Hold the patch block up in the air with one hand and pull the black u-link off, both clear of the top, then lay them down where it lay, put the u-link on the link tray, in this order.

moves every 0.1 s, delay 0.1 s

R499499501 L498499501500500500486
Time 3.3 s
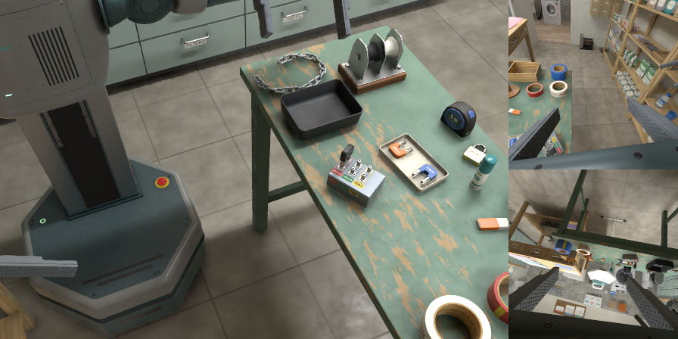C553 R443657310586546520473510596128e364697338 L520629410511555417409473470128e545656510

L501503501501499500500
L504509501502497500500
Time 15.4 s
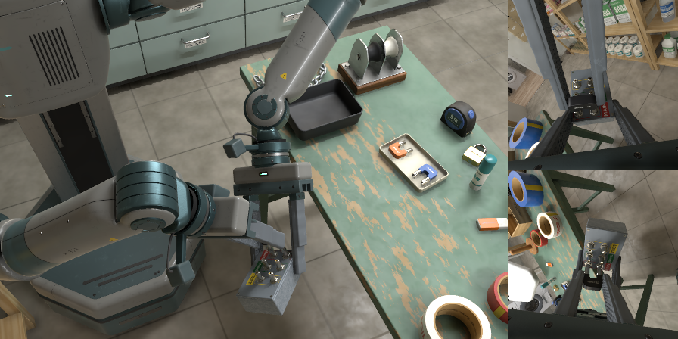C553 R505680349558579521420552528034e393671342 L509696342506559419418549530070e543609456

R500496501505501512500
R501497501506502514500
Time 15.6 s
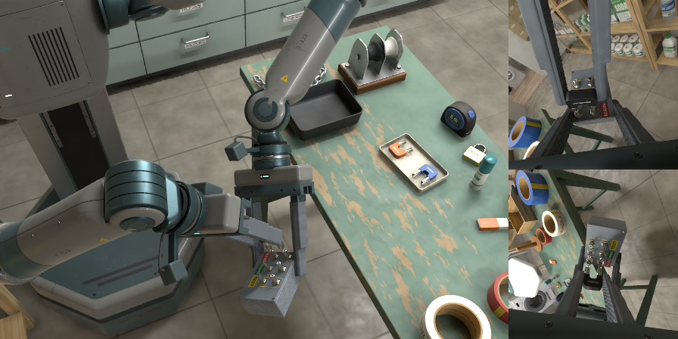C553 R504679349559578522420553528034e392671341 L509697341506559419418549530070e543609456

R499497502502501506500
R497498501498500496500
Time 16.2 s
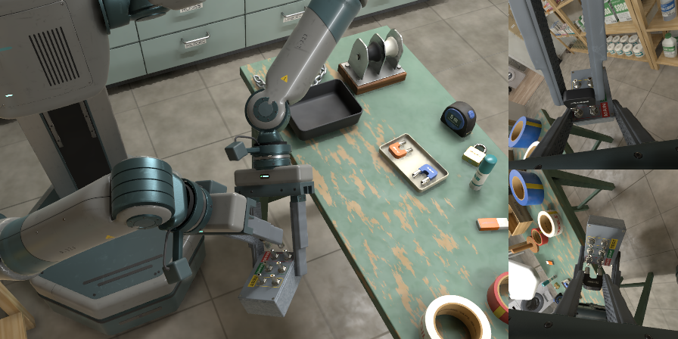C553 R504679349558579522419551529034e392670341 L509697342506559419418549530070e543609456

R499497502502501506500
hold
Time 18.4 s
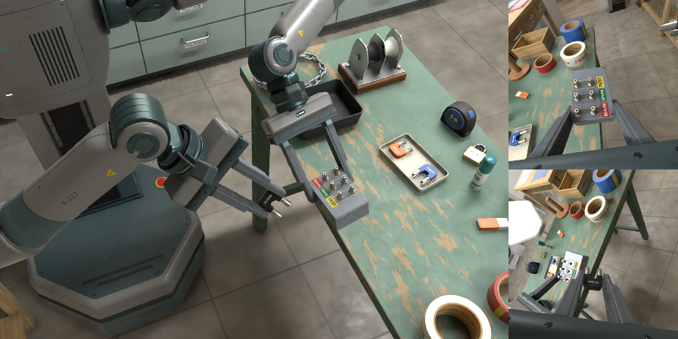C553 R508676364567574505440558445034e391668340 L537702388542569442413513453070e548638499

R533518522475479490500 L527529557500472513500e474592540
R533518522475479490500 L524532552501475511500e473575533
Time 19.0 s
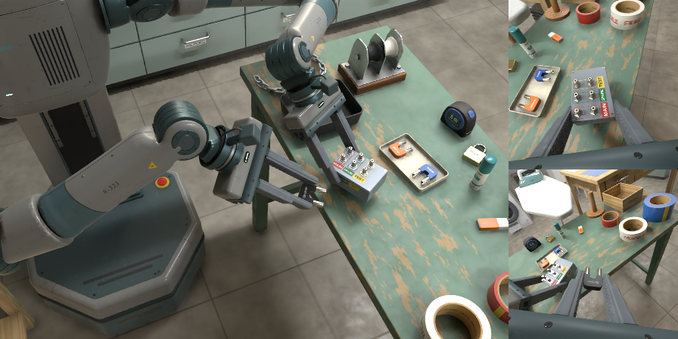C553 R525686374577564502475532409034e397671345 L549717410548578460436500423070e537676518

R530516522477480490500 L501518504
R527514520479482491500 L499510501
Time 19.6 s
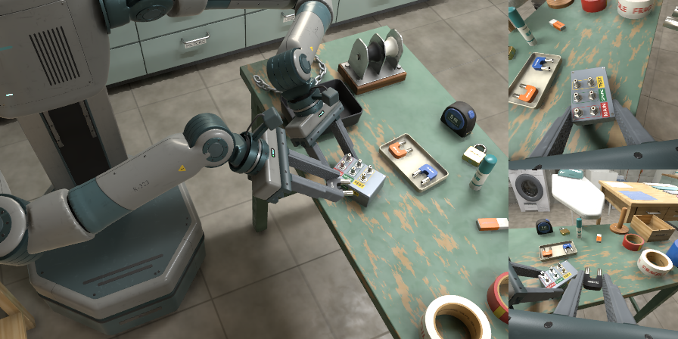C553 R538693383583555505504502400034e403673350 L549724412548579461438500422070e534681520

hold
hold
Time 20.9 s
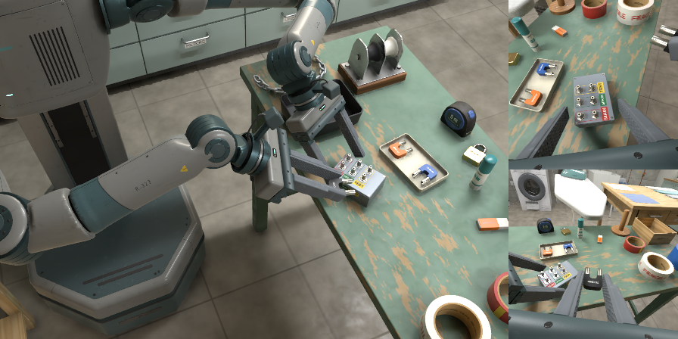C553 R538693383584555505506500400034e404672350 L550718411549578461437500422094e536678519

R501504501 L507451498499491503500
R505510501 L509458498498486504500
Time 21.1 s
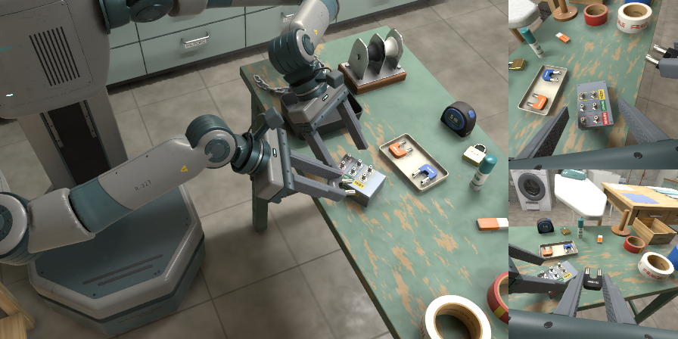C553 R538693383584555505506500400034e404672350 L550710411549578462439499421094e538675517

R510521502 L513470498497479507500
R515531502 L515480498496474509500
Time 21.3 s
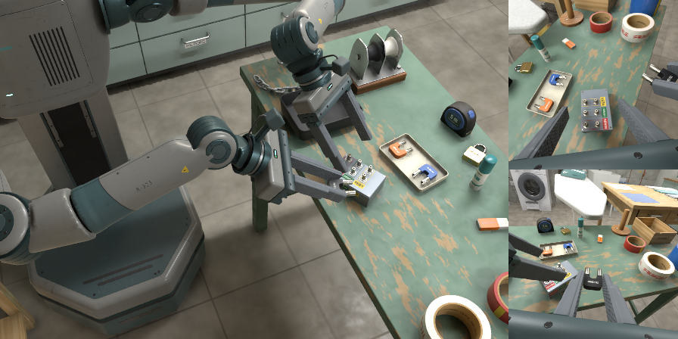C553 R539694383584555505506500400034e404673351 L552703410549579464444497417094e541669514

R517541502499500499500 L517487498495470510500
R517546502 L517490498494468510500
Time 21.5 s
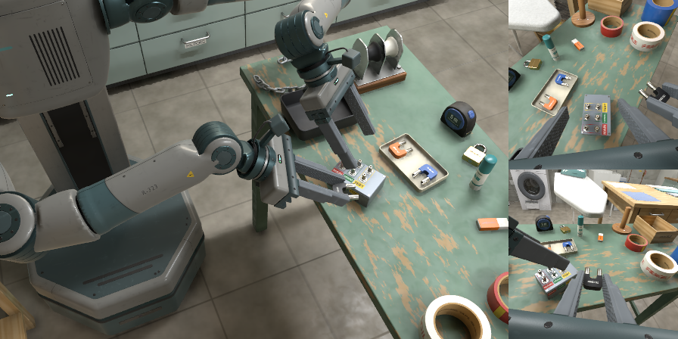C553 R541699383583555505506500400034e405675353 L554699410550581469455493411094e544662510

R512546502 L516491498494467510500
R507544502 L515491498494467510500
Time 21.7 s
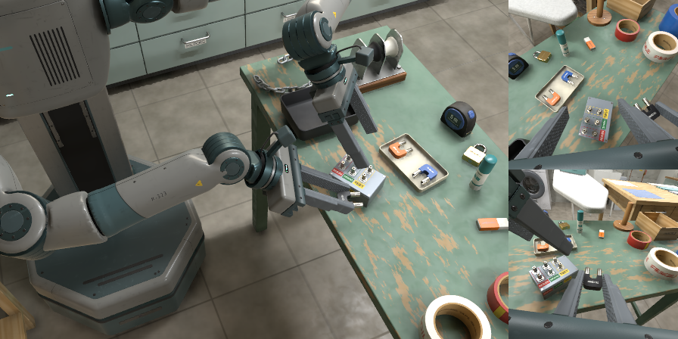C553 R545706383584555505506500400034e407679356 L557698410550583475472488405094e546652507

R502539501 L514492498495469510500
R500533501e500515509 L513492498495472509500
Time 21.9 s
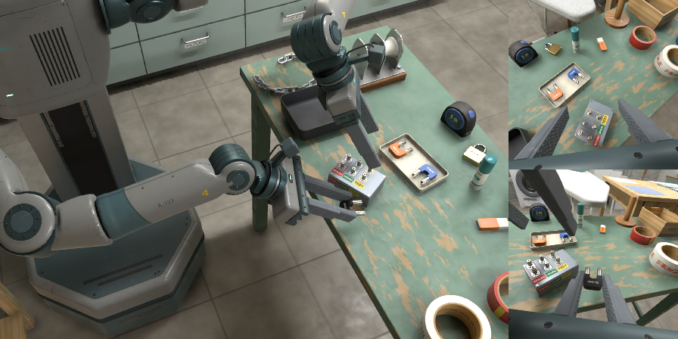C553 R546714384584554505506500400034e407683359 L560697409549585482491484402094e547643503

R499524501 L510494498496478508500
R499517501 L507495499497484505500
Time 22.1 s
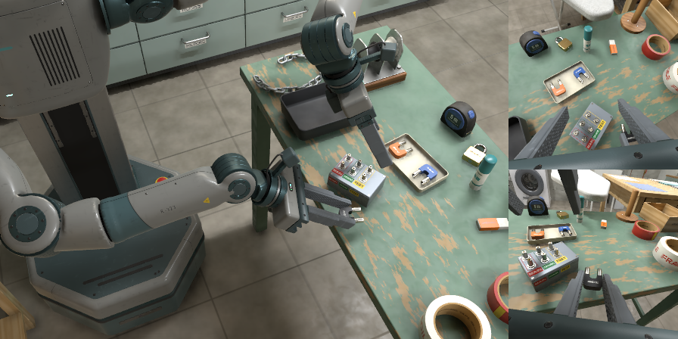C553 R547720384584554505506499400034e407686360 L562696409547587488509482402094e547635500

R499510500 L503496500498491503500
R499506500
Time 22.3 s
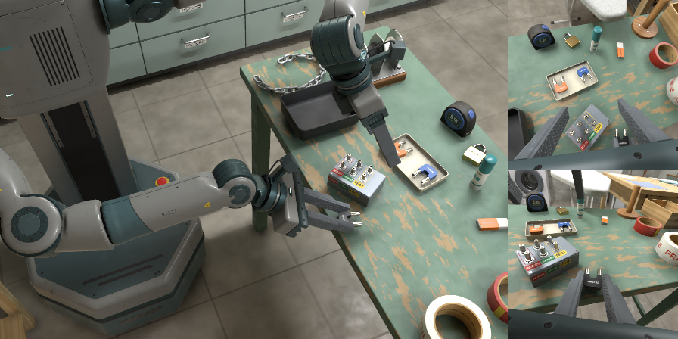C553 R547723384584554505506500400034e407688361 L564695408545589491520480404094e547632498

hold
hold
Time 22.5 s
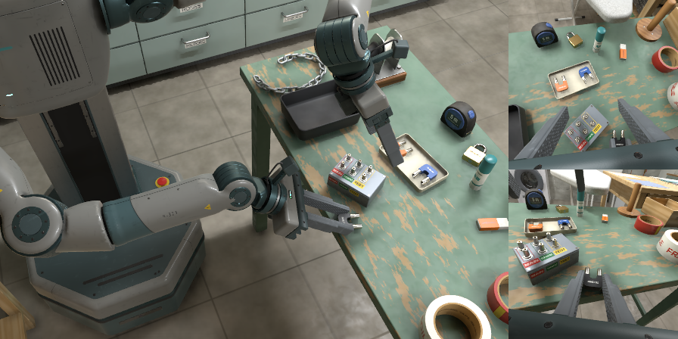C553 R547725384584554505506499400034e407688361 L564695408544589492523480405094e547631498

R498499501 L499499500
hold
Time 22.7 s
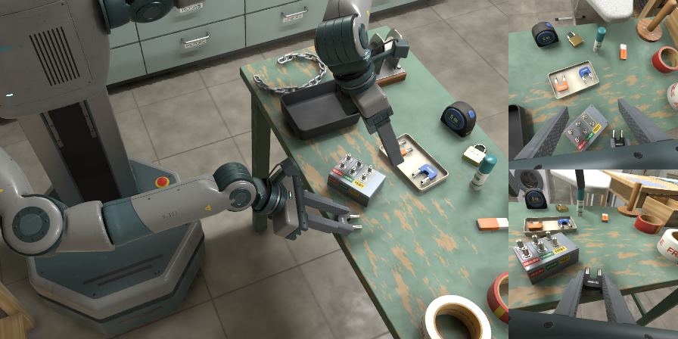C553 R547725384584554505506499400034e407688361 L564695408544589492523480405094e547631498

hold
hold
R499500501
hold
R499501501
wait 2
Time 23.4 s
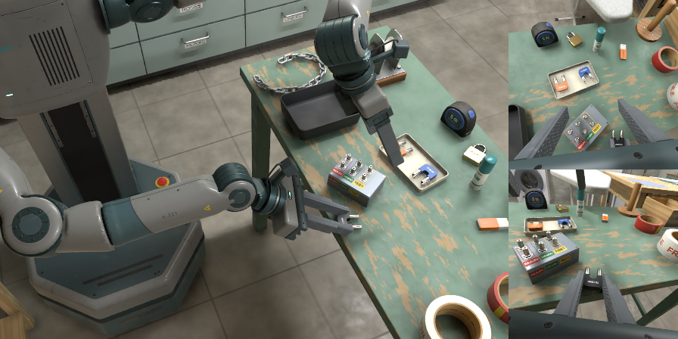C553 R547725384584554505506500400034e407689362 L564695408544589492523480405094e547630498

R499500501500500501517 L498500499499497501500
R499499501 L496501497499493502500
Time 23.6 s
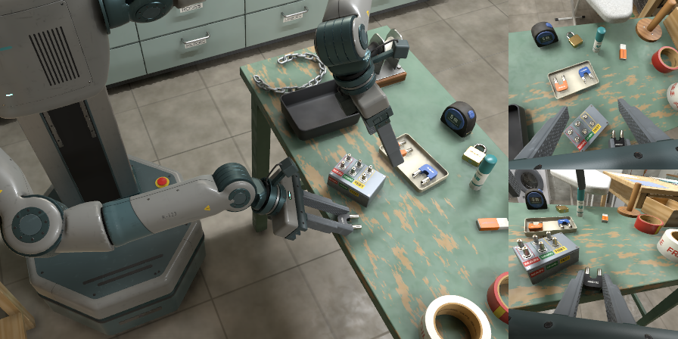C553 R547725384584554505506500400036e407689362 L564695408544589492523480405094e547630498

L493503492497486504500
R499497502500499500500 L490504489496480507500e500474473
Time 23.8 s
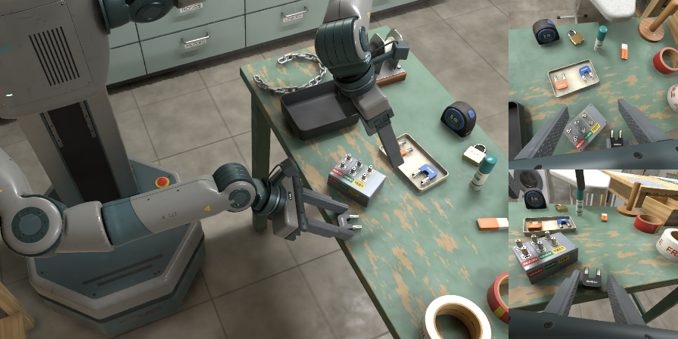C553 R547725383584554504505500400051e407689361 L564696407543590493528479406094e547629497

R498494501 L487506485495474509500e500473467
R496489500 L485507482495470510500e500475463
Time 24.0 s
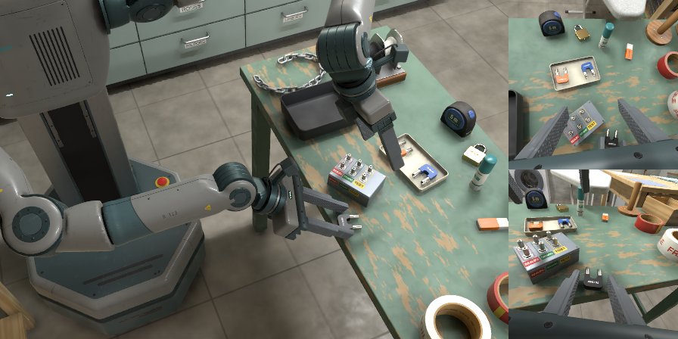C553 R547725384584554505506500400051e407688361 L562696406540591496539479411094e547625493

R491481500 L484508481494467511500
R486474499 L484508480494467511500
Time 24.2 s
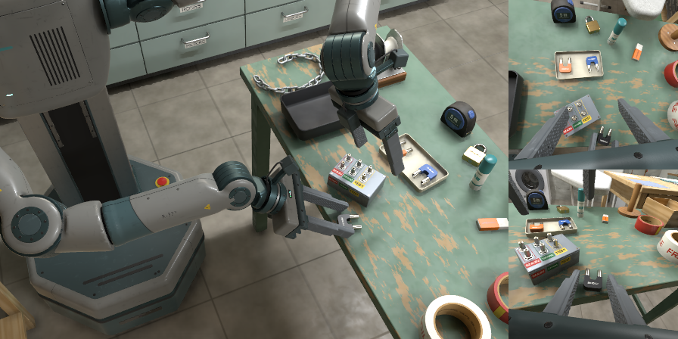C553 R546724384584554505506500400051e407688361 L560698403535594500555479419094e547621488

R477469498 L484507479493467511500
R469466498500500500540 L483508479494467511471
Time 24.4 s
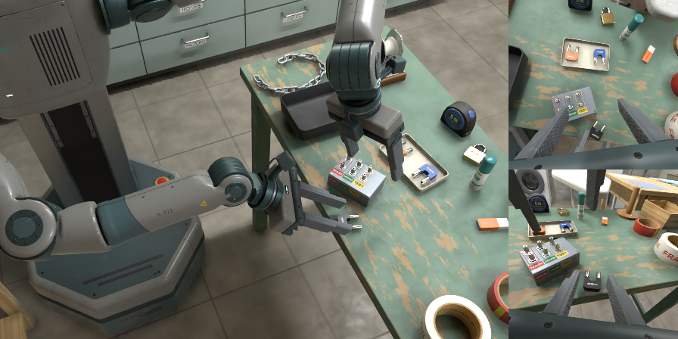C553 R544720384584554505506500400051e406687359 L558700399529596503570481432094e547617482

R460467497500500500540 L483508479494467511500
R453468496500500500540 L483508478494466511500
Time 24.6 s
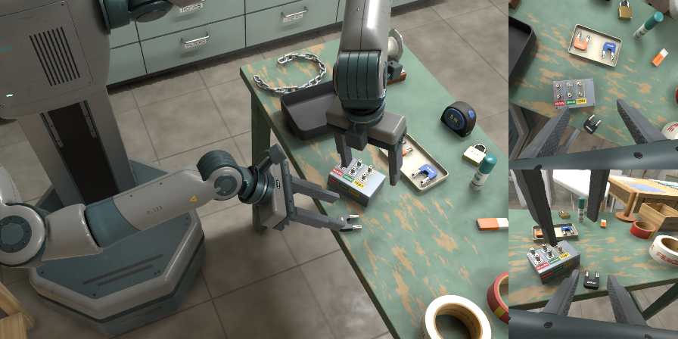C553 R539714383584554505506500400069e403686355 L555701396522597504583483447073e547615477

R448469496500500500516e465492468 L483508478493466511500
R446470496 L483508478493467511500
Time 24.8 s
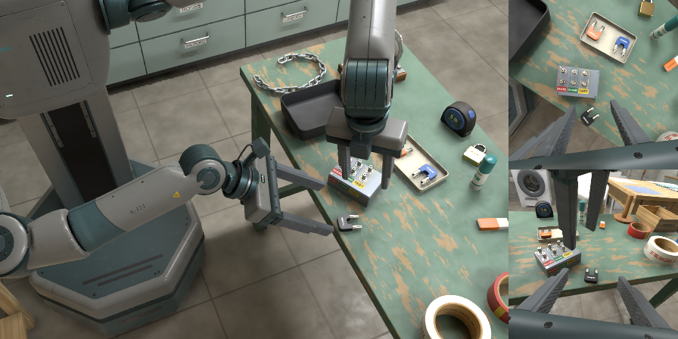C553 R532709382584554505506500400100e398685351 L553703392515599505592487464065e546614472

R448472496 L484512480494470510500
R452475497 L487517483495474509500
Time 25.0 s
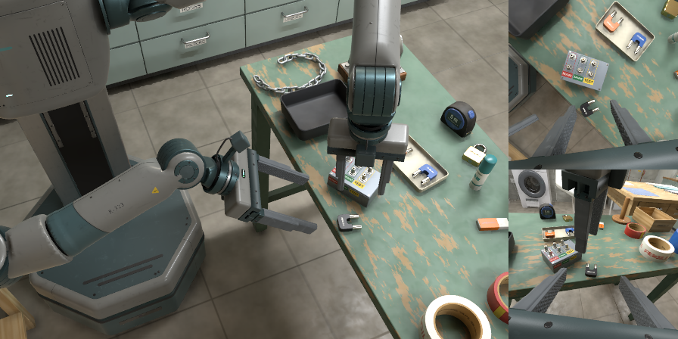C553 R523705382584554504506500400100e392684346 L550704389509600504598492482065e546614469

R462480498 L490524486496480507500
R472486499 L493529491497487504500e504515489
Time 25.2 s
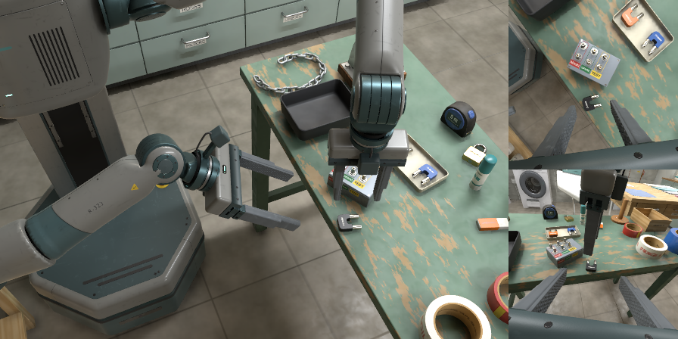C553 R516701381584554504506500400100e386683342 L548707386503600502600497497065e546614467

R484492500 L496528495498493502500
L498522499
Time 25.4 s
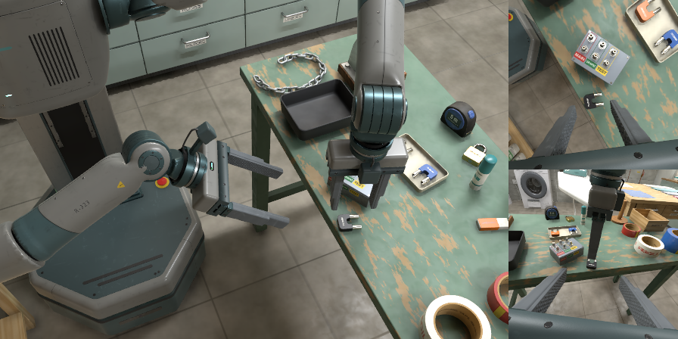C553 R512699381584554505506500400100e383682339 L547712384501600501600499504065e547616465

R496498500 L498513500
hold
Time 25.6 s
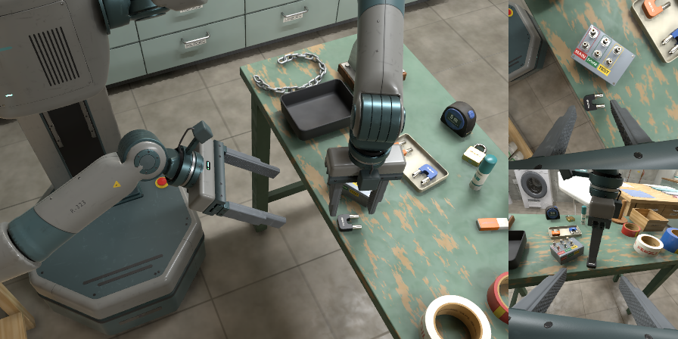C553 R511698381584554505506500400100e382682338 L547716384500600501600500506065e547618464

hold
L499499500
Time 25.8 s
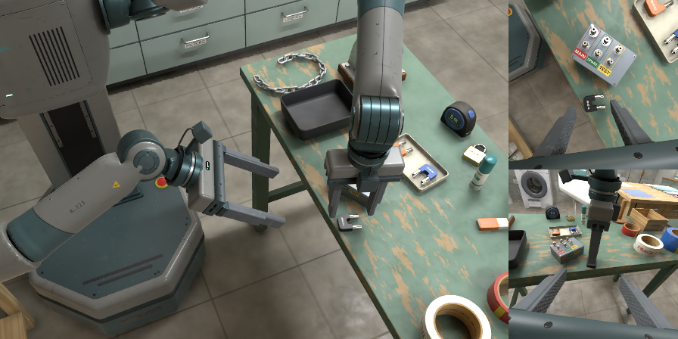C553 R510698381584554505506500400100e381682338 L547717384500600500600500506065e547619464

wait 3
R499498501 L499502501500499500500
L499506501
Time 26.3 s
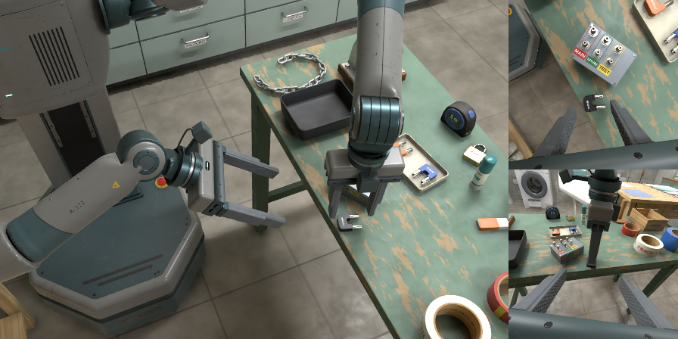C553 R510698381584554505506500400100e381682338 L547717384500600500600500506065e547619464

L500513501500497500500
L500518500500497500500
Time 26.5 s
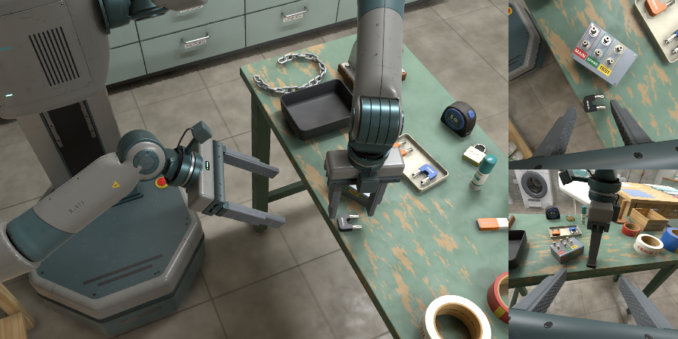C553 R510698381584554505506500400100e381682338 L547718384500600500600500506065e547619464

L500520500500497500500e500504489
L500519500499497500500e498498487
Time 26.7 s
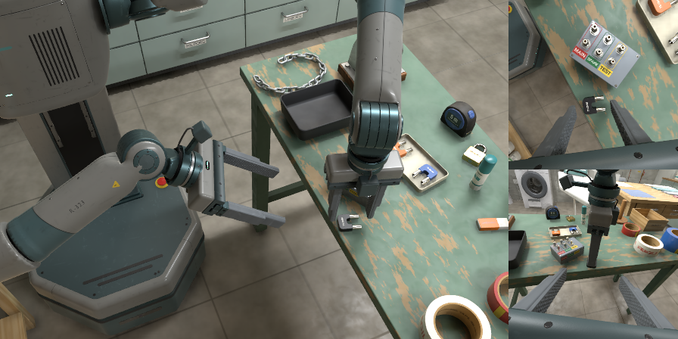C553 R510698381584554505506500400100e381682338 L547721384500600500600500508065e548620463

L499515501
L499509501
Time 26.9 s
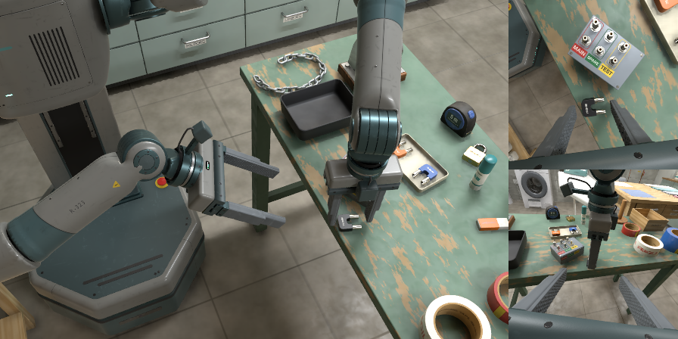C553 R511698381584554505506500400100e382682338 L547724384500600500600500509065e547620461

L499504501
hold
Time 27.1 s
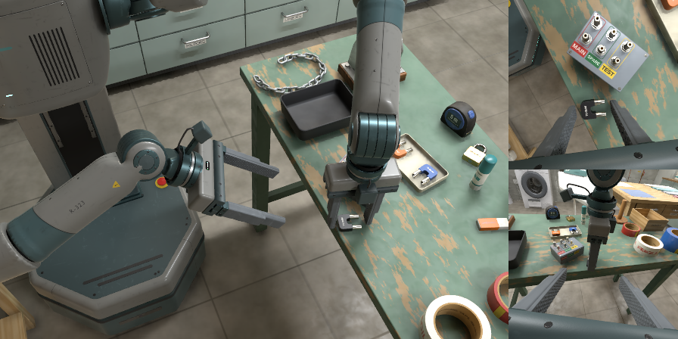C553 R510698381584554505506500400100e382682338 L547726384500600500599500511065e547619460

hold
hold
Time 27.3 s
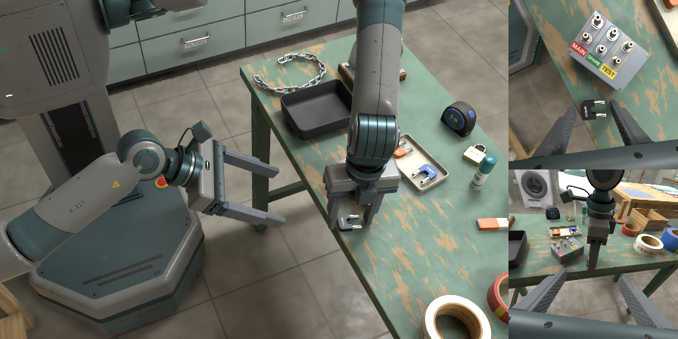C553 R510698381584554505506500400100e382682338 L547727384500600500599500511065e547619460

L499499501500500500460
L499499501500500500460
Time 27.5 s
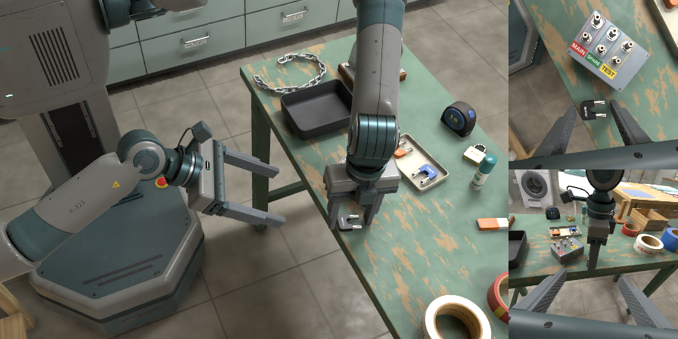C553 R511698381584554505506500400100e382682338 L548727384500600500599500511065e547619460

L499499501500500500460
L499498501500500500490
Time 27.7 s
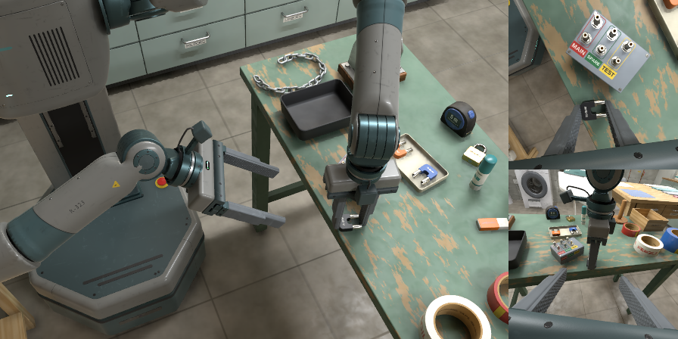C553 R510698381584554505506500400100e382682338 L548727384500600500599500511044e547620460

L499498501500500500490
L499493501500500500490
L500487501
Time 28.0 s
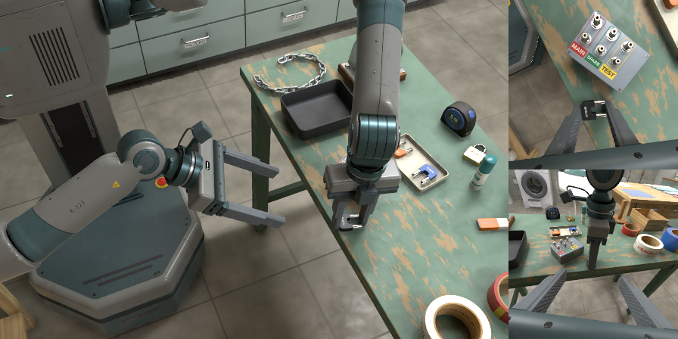C553 R511698381584554505506500400100e382682338 L548727384500600500599500511044e547620460

L503475504500499500500
L507465509500498500500
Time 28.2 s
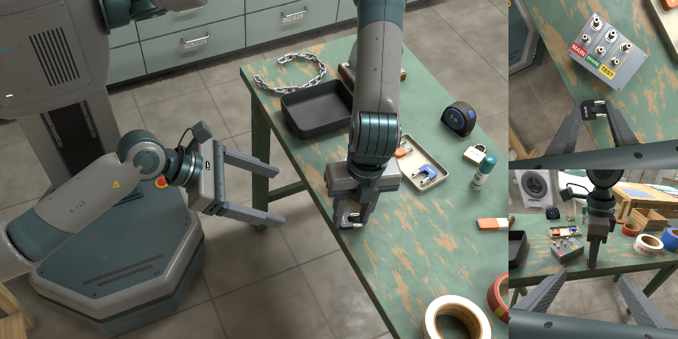C553 R511698381584554505506500400100e382682338 L548725384500600500599501511044e547619461

L514458516500495500500
L521457524501493500500
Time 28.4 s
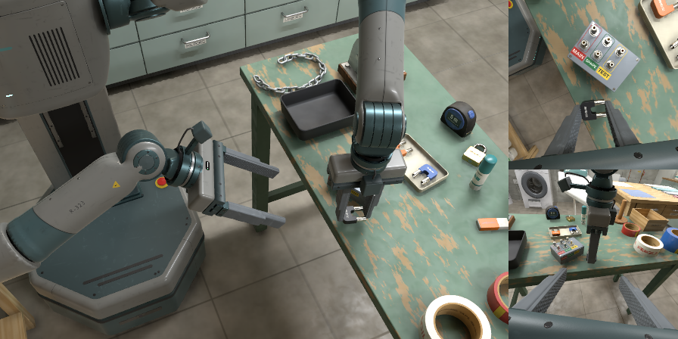C553 R510698381584554505506500400100e382682338 L549719385500600499599501512044e547618463

L530465532501490499500
L537476539501488499500
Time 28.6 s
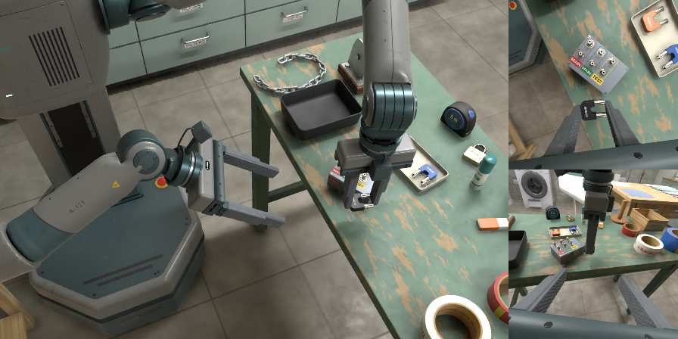C553 R510698381584554505506500400100e381682338 L553713389499600499599501516044e547617469

L543487545501486499500
L546494549501485500500
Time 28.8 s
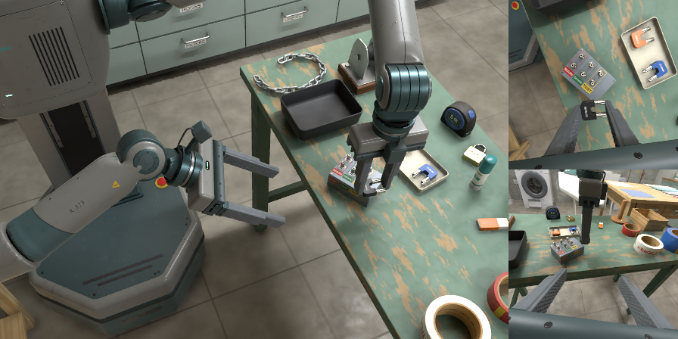C553 R510698381584554505506500400100e381682338 L559709395500600499597500523044e547617475

L548498550501485500500
L547500550501485500500
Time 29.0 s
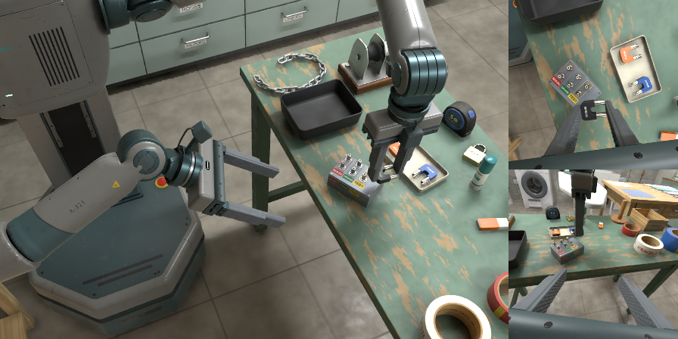C553 R511698381584554505506500400100e381682338 L567708403500600500595501531044e548621483

L544506547501486499500
L539511542501487499500e500530525
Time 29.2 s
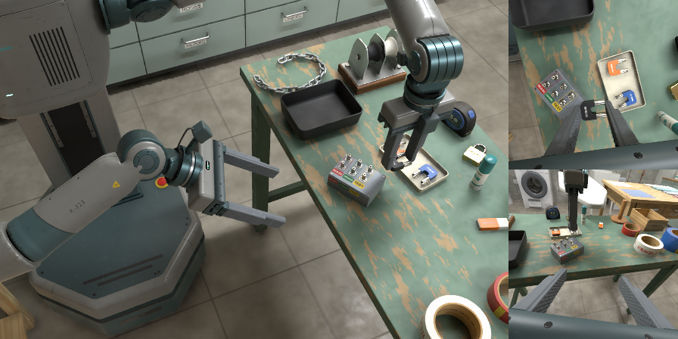C553 R511698381584554505506500400100e381682338 L575708411499600500592501539044e548625489

L532518535501490499500e500526518
L525522527501492499500
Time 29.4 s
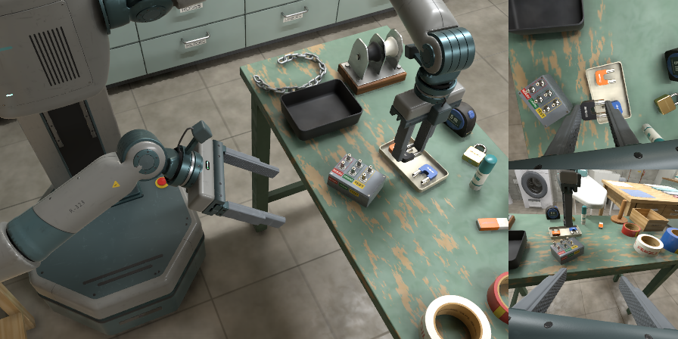C553 R510698381584554505506500400100e381682338 L581710417499600500589501545044e548630494

L517521519501494499500
L511517513
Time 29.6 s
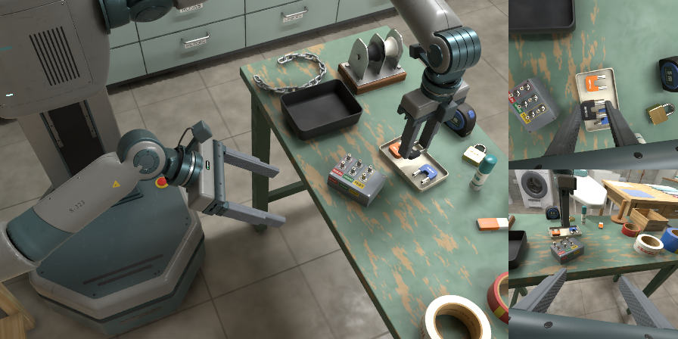C553 R511698381584554505506500400100e381682338 L586714421499600500587500549044e548635497

hold
hold
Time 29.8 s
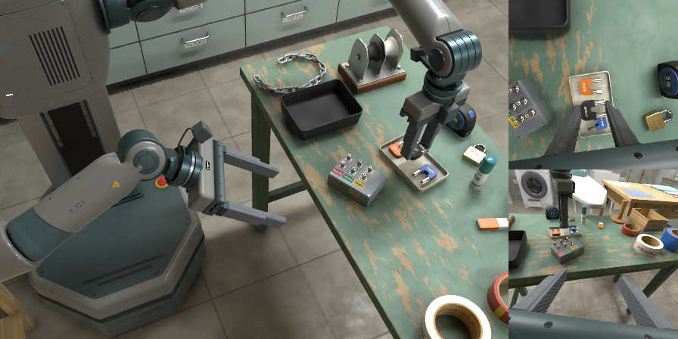C553 R511698381584554505506500400100e381682338 L588717423500600501586500551044e548636497

hold
L499499501
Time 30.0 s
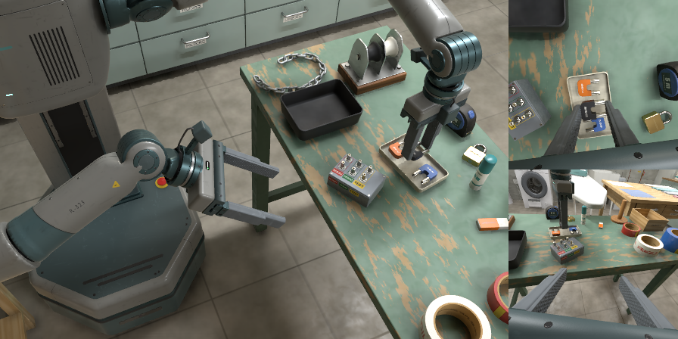C553 R510698381584554505506500400100e381682338 L588718423500600501586500551044e548637498

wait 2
L498502500499500500500
L497505499
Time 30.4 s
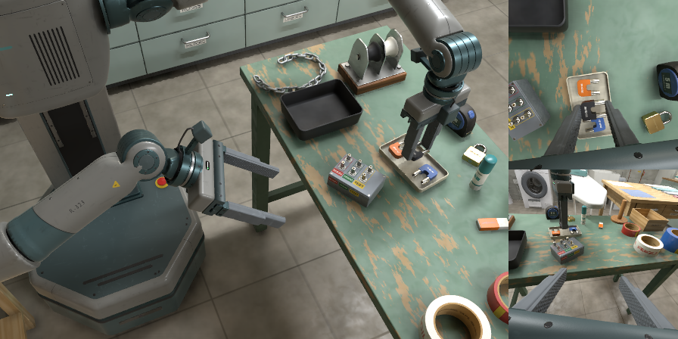C553 R511698381584554505506500400100e381682338 L588718423500600501586500551044e548637498

L497511497
L497515497499501500500
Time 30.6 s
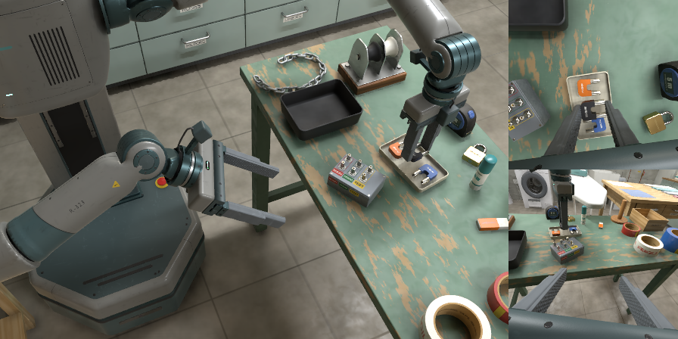C553 R510698381584554505506500400100e381682338 L588719423500600500586500551044e548637498

L497517497
L498516499
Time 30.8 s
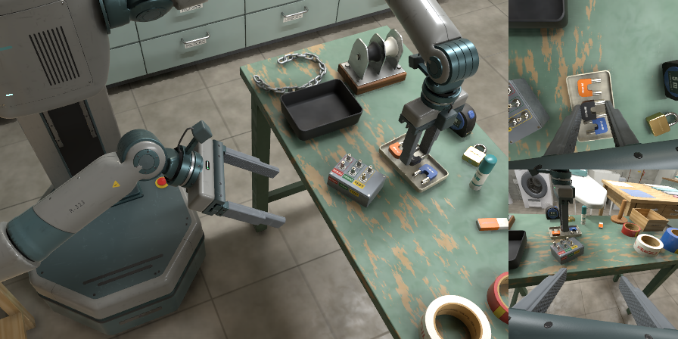C553 R510698381584554505506500400100e381682338 L588722422500600500586500550044e548636497

L498512500
L499508500
